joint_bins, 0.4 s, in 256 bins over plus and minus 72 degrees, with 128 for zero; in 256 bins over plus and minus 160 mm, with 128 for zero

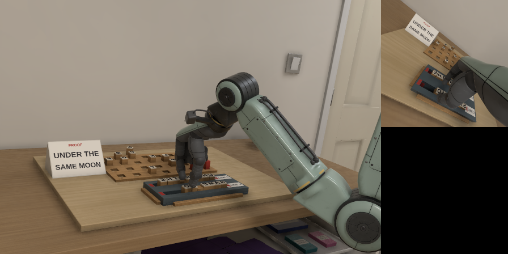R joints -24 -1 130 -20 -97 25, 497 130 68, 0 0 -100, 99 -16 0, 16, tips 19 30 148, 21 79 150, 8 52 80, -13 49 73. Torso joints 661. Camera -211 729 398, 75 -62 -22, -61 -78 12

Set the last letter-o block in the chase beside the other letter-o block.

147 146 108 153 137 96 33 128 130 129 128 128 128 128 128 130 128 127 130 128
